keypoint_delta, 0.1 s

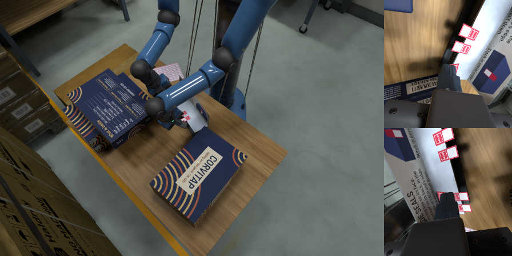R -109 899 695, 45 88 11, -81 46 -35, 0. L -63 923 561, 35 90 26, 65 -43 62, 0. Base. Camera 1694, -1 86 50, 100 1 0

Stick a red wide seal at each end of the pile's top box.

R479461510503501468501500472 L484475485479507503484505496 B500500500
